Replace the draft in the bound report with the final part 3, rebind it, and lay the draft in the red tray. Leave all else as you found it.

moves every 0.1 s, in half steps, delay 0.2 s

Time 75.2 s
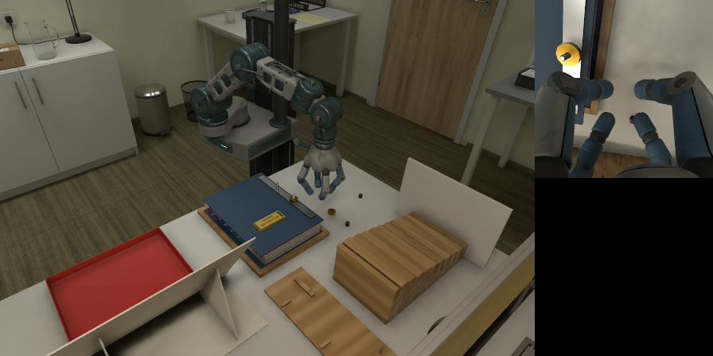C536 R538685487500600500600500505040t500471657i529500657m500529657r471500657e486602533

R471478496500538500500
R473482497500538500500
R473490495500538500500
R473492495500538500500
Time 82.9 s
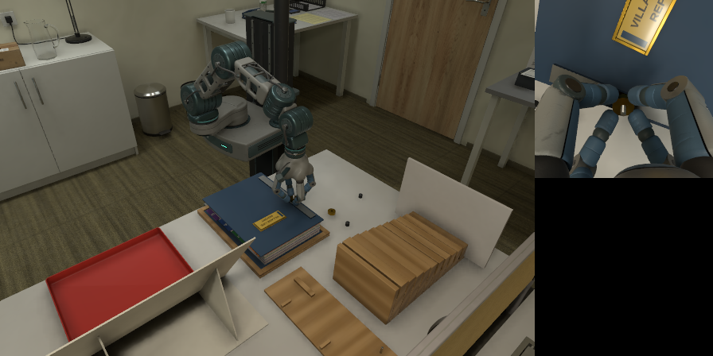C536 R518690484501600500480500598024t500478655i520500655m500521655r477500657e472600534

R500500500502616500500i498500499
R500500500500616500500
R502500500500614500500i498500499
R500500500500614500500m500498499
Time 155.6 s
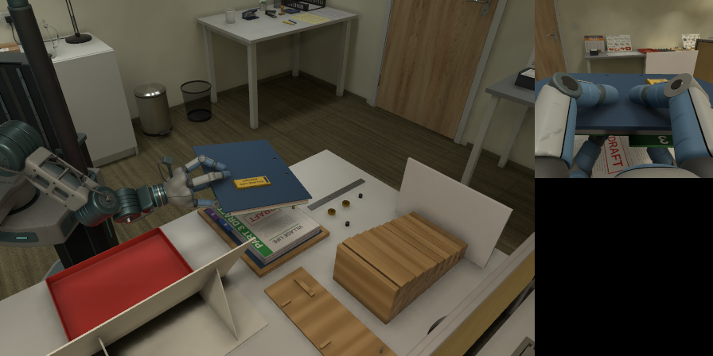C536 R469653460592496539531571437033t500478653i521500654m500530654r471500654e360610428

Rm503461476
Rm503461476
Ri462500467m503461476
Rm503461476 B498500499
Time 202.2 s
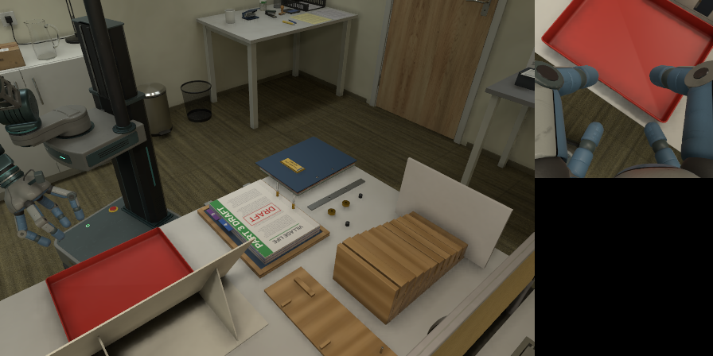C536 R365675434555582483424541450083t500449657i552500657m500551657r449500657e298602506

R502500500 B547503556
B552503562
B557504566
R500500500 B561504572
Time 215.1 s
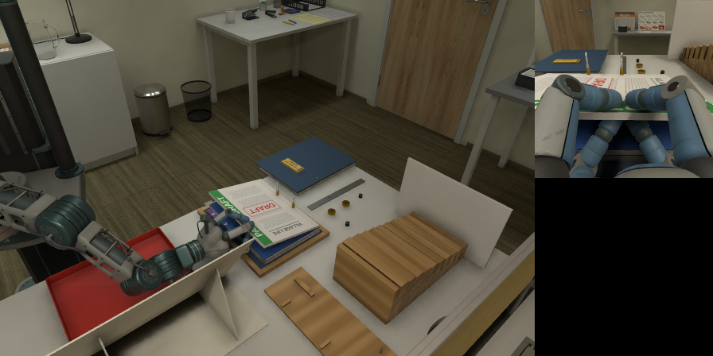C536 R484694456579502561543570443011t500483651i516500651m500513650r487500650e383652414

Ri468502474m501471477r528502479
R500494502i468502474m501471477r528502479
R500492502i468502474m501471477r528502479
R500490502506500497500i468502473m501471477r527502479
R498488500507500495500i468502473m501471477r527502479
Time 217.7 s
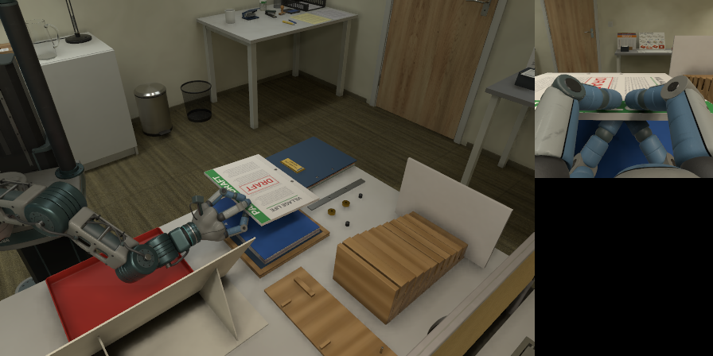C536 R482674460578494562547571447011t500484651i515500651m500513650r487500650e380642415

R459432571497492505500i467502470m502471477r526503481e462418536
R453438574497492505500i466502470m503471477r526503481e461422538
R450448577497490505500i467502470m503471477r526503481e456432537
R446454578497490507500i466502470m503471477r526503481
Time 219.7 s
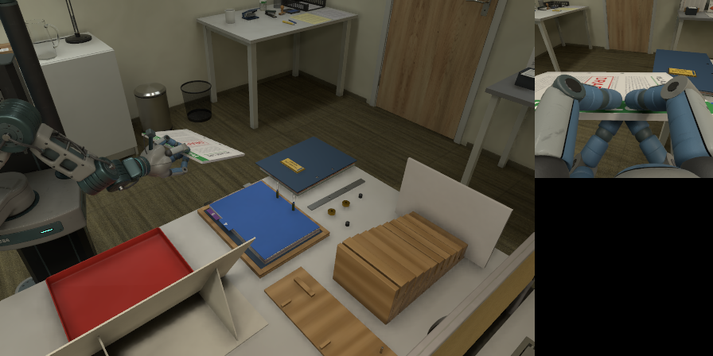C536 R430670518558521579548569446011t500484651i515500651m500513650r487500650e356605443

Rt501510494i466502468m503471478r525503482
Rt501510494i466502468m503471478r524503482 B499500499
Rt501510494i466502468m503471478r524503483 B497500495
Rt501510494i466502468m503471478r524503483 B494500488
Rt501510494i466503468m503471478r524503483 B491500481
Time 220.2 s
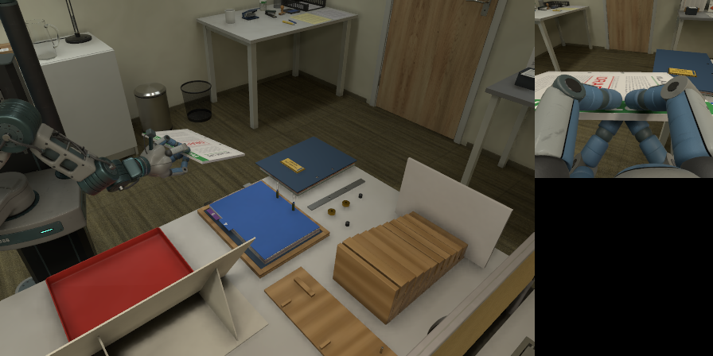C536 R430670518558521579548569446011t500484651i515500651m500513650r487500650e356605443

Rt501510494i466503468m503471478r524503483 B487500476
Rt501510494i465503468m504471478r524503483 B484500471
Rt501510494i465503468m504471478r524503483 B481501465
R500498498t501510494i465503468m504471478r524503483 B478501459
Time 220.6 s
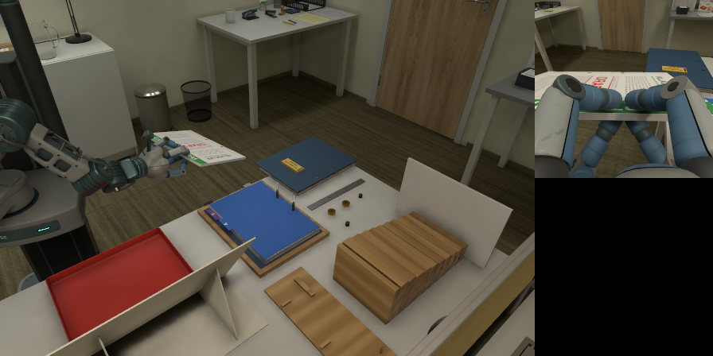C536 R430670514563521575545569443011t500484651i515500651m500513650r487500650e352605444

Rt501510494i465503467m504471478r524503483 B475501454
Rt501510494i465503467m504471478r524503483 B472501450
Rt501510494i465503467m504471478r524503483 B470502445
Rt501510494i465503467m504471478r524503483 B467502440
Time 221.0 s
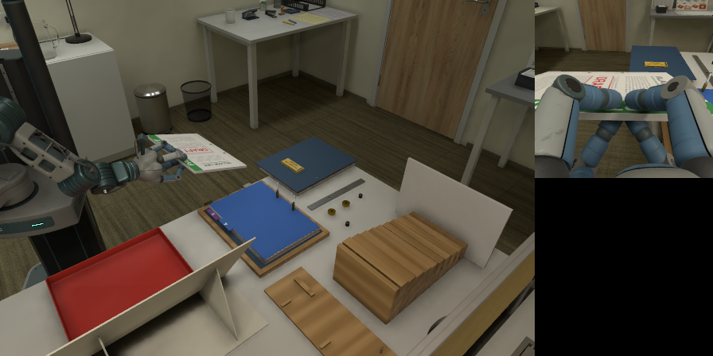C536 R430670507572521566537569438011t500484651i515500651m500513650r487500650e344605447

R500498498t501510494i465503467m504471478r524503483 B465502437
Rt501510494i465503467m504471478r524503483 B463502433
Rt501510494i465503467m504471479r524503484 B461503429
Rt501510494i465503467m504471479r523503484 B459503425
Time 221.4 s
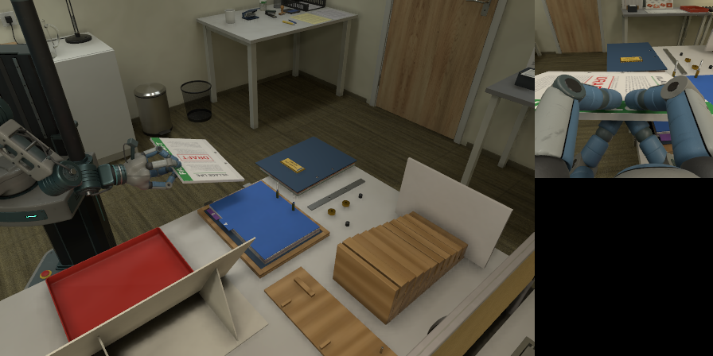C536 R427670496583521552525569432011t500484651i515500651m500513650r487500650e332605453

R498498500i465503467m504471479r523503484 B458503423
Ri465503467m504471479r523503484 B457503421
Ri465503467m504471479r523503484 B455504419
Rt501510494i465503466m504471478r523503484 B454504417
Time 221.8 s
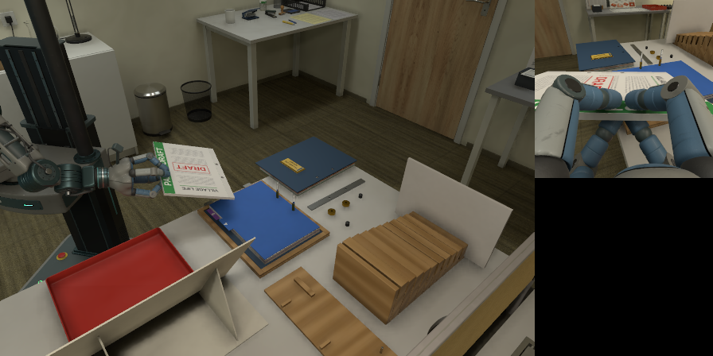C536 R421670484593521531509569428011t500484651i515500651m500513650r487500650e319605464

Rt501509494i465503466m504471478r523503484 B454504417
Rt501509494i465503466m504471478r523503484 B454504417
Rt501509494i465503466m504471478r523503484 B454504416
Rt501509494i465503466m504471478r523503484 B454504416
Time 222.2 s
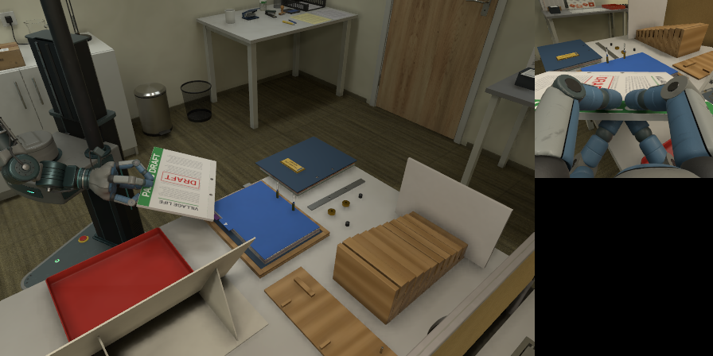C536 R411670473598521507490569429011t500484651i515500651m500513650r487500650e308605479

Rt501509494i465503466m504471478r523503484 B454504417
Rt501509495i465503466m504471479r523503485 B454504418
Rt501509495i465503466m504471479r523503485 B455504419
Rt501509495i465503466m504471479r523503485 B456504421
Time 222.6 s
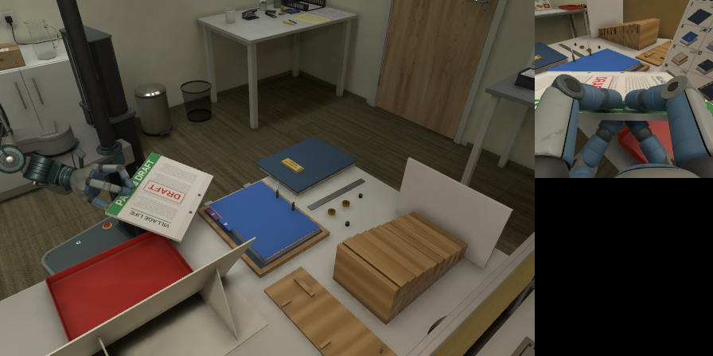C536 R399670464596521482472569433011t500484650i515500651m500513650r487500650e300605497

Rt501509495i465503466m504471479r523503485 B458504423
Rt501509495i465503466m504471479r523503485 B459504426
Rt501509495i464503466m504471479r523503485 B461504430
Rt501509494i464503465m504471478r523503484 B463503434
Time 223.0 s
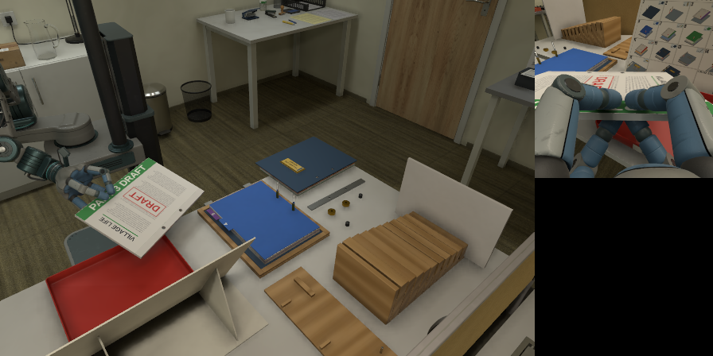C536 R385670459589521459457569442011t500484651i515500651m500513650r487500650e298605515

Rt501509494i464503465m504471478r523503484 B465503438
Rt501509495i464503465m505471479r522504485 B467503442
Rt501509495i464503465m505471479r522504485 B469503446
R500498500t501509495i464503465m505471479r522504485 B472502452
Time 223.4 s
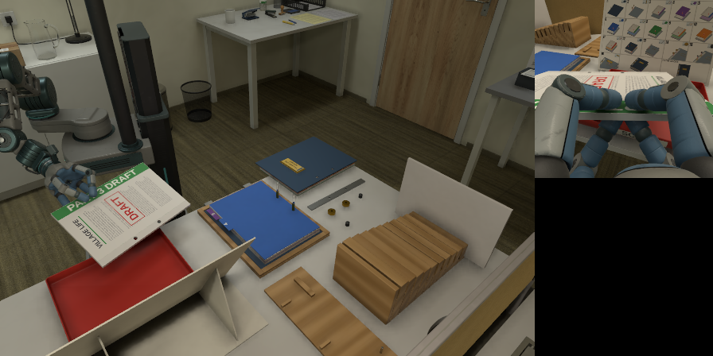C536 R373670458578521441446569452011t500484651i515500651m500513650r487500650e299605531

Rt501509495i464503465m505471479r522504485 B475502458
R502498500t501509495i464503465m505471479r522504485 B478502463
Rt501509495i464503465m505471479r522504485 B480501468
Rt501509495i464503465m505471479r522504485 B483501474
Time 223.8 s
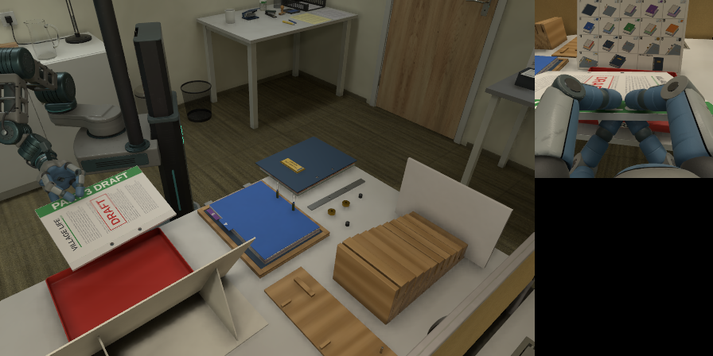C536 R364670458568521430439569461011t500484651i515500651m500513650r487500650e303605543

Rt501509495i464503465m505471479r522504485 B487501479
Rt501509495i464503464m505471479r522504485 B490501483
R500498502t501509495i464503464m505471479r522504485 B493501487
R502498502t501509495i464503464m505471479r522504485 B496501492
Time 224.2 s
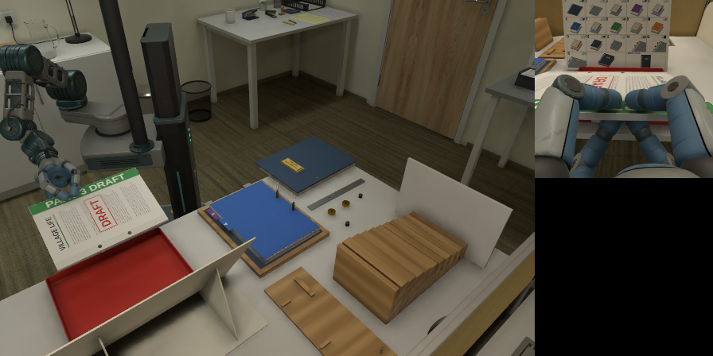C536 R361670459562521425436569466011t500484651i515500651m500513650r487500650e306605549

Rt501509495i464503464m505471479r522504485
Rt501509495i464503464m505471479r522504485
Rt501509495i464503464m505471479r522504486
Rt501509495i464503464m505471479r522504486
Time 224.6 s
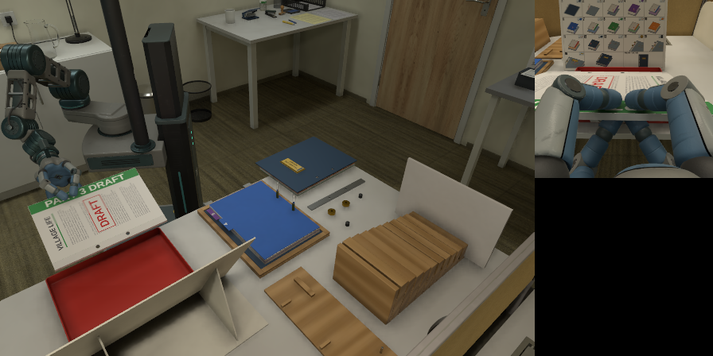C536 R360670459561521424436569467011t500484651i515500651m500513650r487500650e308605550

Rt501509495i464503464m505471479r522504486
Rt501509495i464503464m505471479r522504486
Rt501509495i464503464m505471479r522504486
Rt501509495i464503464m505472479r522504486
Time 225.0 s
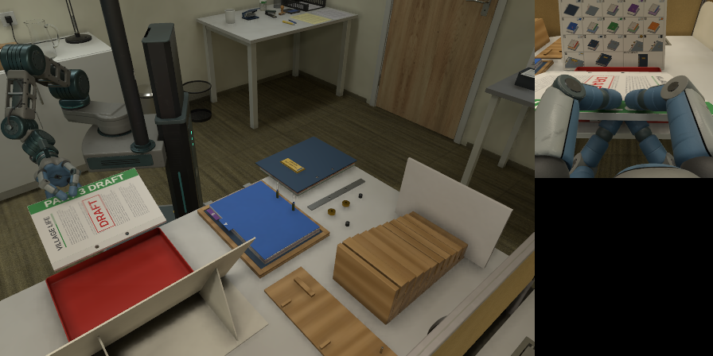C536 R360670459561521424436569468011t500484651i515500651m500513650r487500650e307605550

Rt501509495i464503464m505472479r521504486
Rt501509495i464503464m505472479r521504486
R500498500t501509495i464503463m505472479r521504486 B500500500
R505500493t501509495i464503463m505472479r521504486
R511504484t501509495i464503463m505472479r521504486
R522510465497500496500t501509495i464503463m505472479r521504486
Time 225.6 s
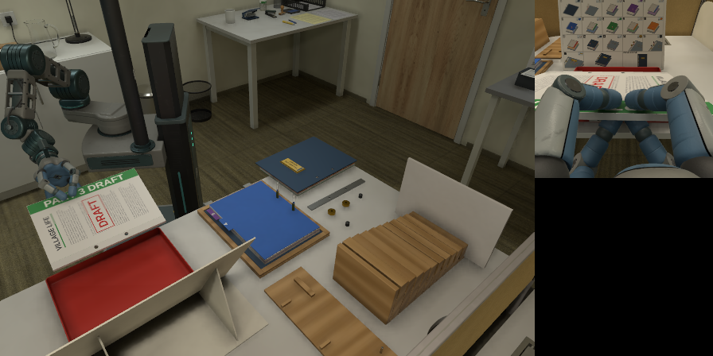C536 R360670459561521423436569468011t500484651i515500651m500513650r487500650e307605551

R531516449495500495500t501509495i464503463m505472479r521504486
R540520431495500495500t501509495i464503463m505472479r521504486
R546524422495500495500t501509495i464503463m505472479r521504486
R551524415495500495500t501509495i464503463m506472479r521504486
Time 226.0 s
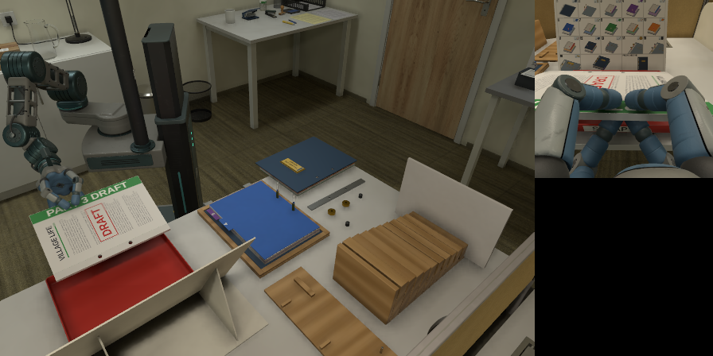C536 R365673451561519423437570466011t500484651i515500651m500513650r487500650e309608544

R551526417495500495500t501509495i464503463m506472479r521504486
R544528424t501509495i464503463m506472479r521504486
R537532438495502497500t501509495i464503463m506472479r521504486
R526534454t501509495i464503463m506472479r521504486
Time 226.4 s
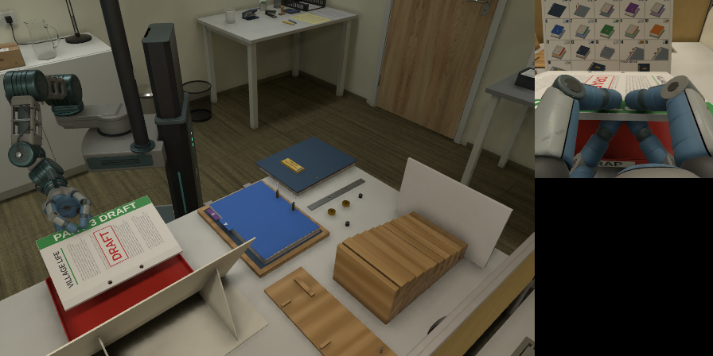C536 R376679434563516424438570464011t500484651i515500651m500513650r487500650e316618529

R517534470500500498500t501509495i464503463m506472480r521504486
R508532486502500500500t501508495i464503462m506472479r521504486e506528487
R502532498502500502500t501508495i464503462m506472479r521504486e503520495
R498528502502502502500t501508495i464503462m506472479r521504486e504514497
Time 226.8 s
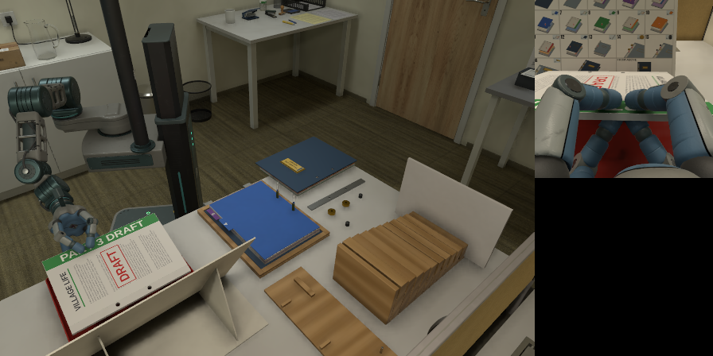C536 R381686425563516424438570464011t500484651i515500651m500513650r487500650e320626520

R498524500504502501500t501508495i464503462m506472480r521504486e504508497
R498520502507500503500t501508495i464503462m506472480r521504486
R499518504507500505500t501508495i464503462m506473480r521504486
R497514505510500508500t501508495i464503462m506472480r521504486
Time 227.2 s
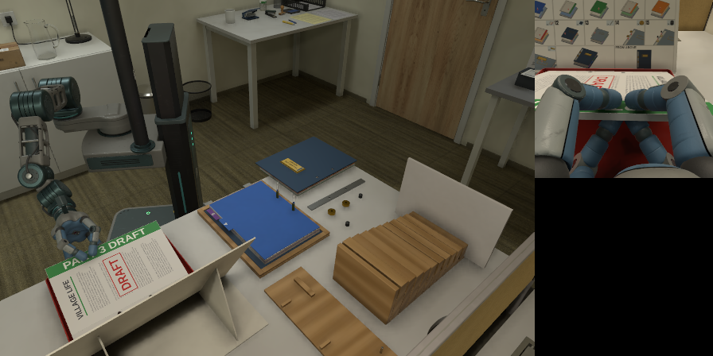C536 R381693425562520424436570467011t500484651i515500651m500513650r487500650e321629519

R497514505514500509500t501508495i464503462m506473480r520504486
R497512505514500511500t501508496i464503463m506472480r521504487
R497512505514500511500t501508496i464503463m506473481r521504486
R498510502514500509500t501508496i464503464m506474482r521504486
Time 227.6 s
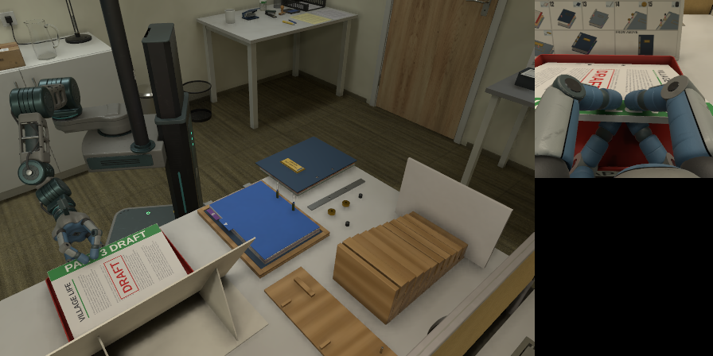C536 R380696425560530426432567472011t500484650i514500650m500513650r486500650e322627519

R498506500511500506500t501508496i465503464m506474482r521504486
R498500502509500506500t501507496i465503464m506471478r522504485
R497496505512500508500t501507496i464503464m506470477r522504484
R500494502514500508500t501507496i464503464m506470476r522504484
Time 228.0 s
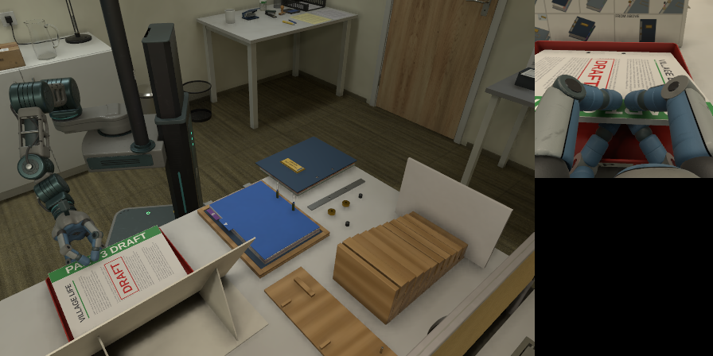C536 R380698426558540429427565477011t500484650i514500650m500514651r486500651e323623519

R500498500514502509500t501505497i466503466m506475482r520505486
R502500500514500509500t501501500i469504472m507479486r516505490
R502504500516500511500t501500500i475503480m503484490r512503493
R502502498516500511500i489501493m502493496r505502497
